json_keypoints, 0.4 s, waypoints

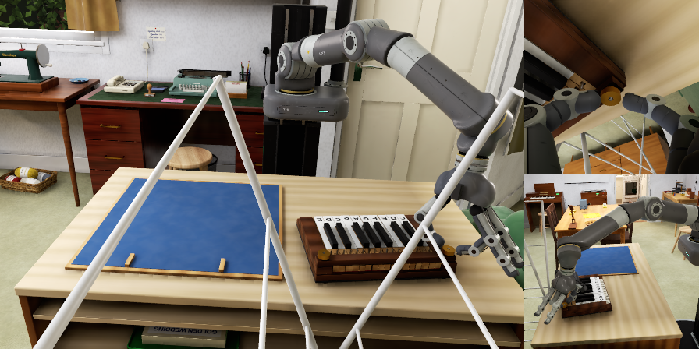R 787 316 65, 19 -9 -98, 61 79 5, 25, tips 0 -25 158, 30 124 157, 0 23 160, -30 122 160. Base. Camera 1553 -66 570, -91 -3 -42, -4 100 3
{"arm": {"points": [763.4, 326.2, 182.1, 772.8, 297.8, 63.7, 800.3, 333.3, 65.9], "thumb": [0.0, -25.3, 158.1], "index": [30.3, 124.0, 157.4], "middle": [0.0, 23.0, 160.0], "ring": [-30.3, 121.7, 159.7]}, "base": [0.0, 0.0, 0.000]}

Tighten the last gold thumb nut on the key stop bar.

{"arm": {"points": [761.9, 306.4, 183.1, 787.7, 292.2, 64.6, 783.9, 337.3, 67.0], "thumb": [0.0, -25.1, 158.1], "index": [30.3, 123.6, 157.7], "middle": [0.0, 23.1, 159.9], "ring": [-30.3, 125.6, 156.0]}, "base": [-0.1, 0.0, 0.000]}
